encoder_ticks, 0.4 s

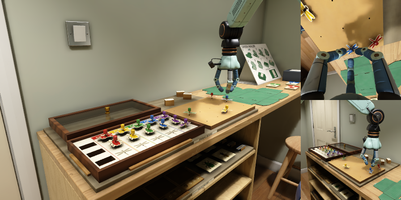R joints 32 26 94 6 53 14, 426 -276 85, -1 1 -100, 65 -76 -1, 26, tips 0 -21 146, 18 10 147, -18 10 147. Torso joints 247. Base. Camera -35 561 291, 74 -62 -27, -65 -76 -3
2417,2348,3114,2118,2651,2203,26,0,-21,146,18,10,147,-18,10,147,247,0,0,2048

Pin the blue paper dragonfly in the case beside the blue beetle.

2421,2352,3109,2119,2652,2202,26,0,-21,146,19,11,147,-18,10,147,247,0,0,2048
